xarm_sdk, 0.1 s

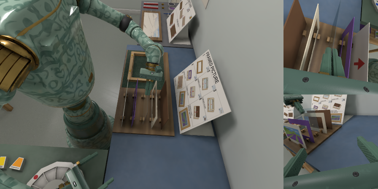R 276 -386 139, 72 67 -18, 68 -73 1, 110. L 437 -18 167, -8 -64 -76, -99 -1 12, 1. Base. Camera 412 -511 799, -1 60 -80, 100 7 4
right.set_servo_cartesian([276.5, -385.7, 139.1, 176.9, -79.7, 46.0])
right.set_gripper_position(850)
left.set_servo_cartesian([437.1, -17.7, 166.7, 170.9, -39.6, -83.4])
left.set_gripper_position(10)
base.move(0.0, 0.0, 0.0)

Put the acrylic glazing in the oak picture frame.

right.set_servo_cartesian([276.4, -385.4, 139.1, 176.7, -79.7, 46.1])
left.set_servo_cartesian([440.3, 21.6, 191.0, 170.9, -39.6, -83.3])
left.set_gripper_position(0)
